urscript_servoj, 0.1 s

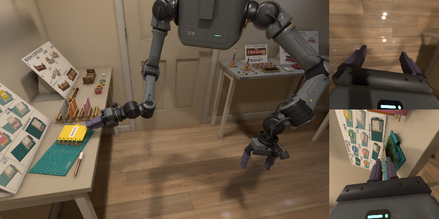R joints 12 10 -30 74 69 -23 -91, 581 -375 831, 67 -71 -22, -35 -3 -94, 16. L joints 17 55 -36 98 -68 -35 -51, 413 355 746, 15 -5 -99, 42 -90 11, 94. Torso joints 425. Base. Camera 1033 215 1361, -76 -35 -55, -42 91 1
servoj([0.2033, 0.1685, -0.5223, 1.2942, 1.2089, -0.4049, -1.5953]) # right
rq_move(211) # right
servoj([0.2882, 0.9617, -0.6209, 1.7074, -1.1944, -0.6061, -0.8854]) # left
rq_move(0) # left
set_torso([0.425])
set_base([0.000, 0.000, 0.0000])

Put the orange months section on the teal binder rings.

servoj([0.1538, 0.1981, -0.5556, 1.3846, 1.2284, -0.4027, -1.6537]) # right
servoj([0.2874, 0.9599, -0.6218, 1.7090, -1.1939, -0.6077, -0.8835]) # left
set_base([0.000, 0.000, 0.0003])
